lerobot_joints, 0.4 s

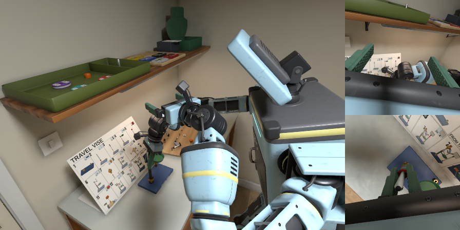R joints 90 11 -76 75 -112 78 18, 575 14 155, 25 23 -94, 68 -73 0, 18. L joints 95 52 -46 132 56 -53 -133, 450 105 526, 73 -67 -7, -68 -74 1, 110. Torso joints 495. Base. Camera 294 649 782, 20 -85 -48, -98 -21 -4
{"right_j1.pos": 90.1, "right_j2.pos": 11.2, "right_j3.pos": -76.2, "right_j4.pos": 74.7, "right_j5.pos": -111.6, "right_j6.pos": 78.1, "right_j7.pos": 18.4, "right_grip.pos": 16, "left_j1.pos": 94.9, "left_j2.pos": 52.1, "left_j3.pos": -46.4, "left_j4.pos": 132.4, "left_j5.pos": 56.1, "left_j6.pos": -52.9, "left_j7.pos": -132.8, "left_grip.pos": 100, "t1.pos": 495.0, "forward.pos": 0.0, "left.pos": 0.0, "turn_left.pos": 0.0}

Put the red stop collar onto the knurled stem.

{"right_j1.pos": 89.7, "right_j2.pos": 11.2, "right_j3.pos": -76.4, "right_j4.pos": 74.5, "right_j5.pos": -111.9, "right_j6.pos": 77.5, "right_j7.pos": 18.3, "right_grip.pos": 0, "left_j1.pos": 94.8, "left_j2.pos": 52.1, "left_j3.pos": -46.4, "left_j4.pos": 132.4, "left_j5.pos": 56.1, "left_j6.pos": -52.8, "left_j7.pos": -132.8, "left_grip.pos": 100, "t1.pos": 495.0, "forward.pos": 0.0, "left.pos": 0.0, "turn_left.pos": 0.0}
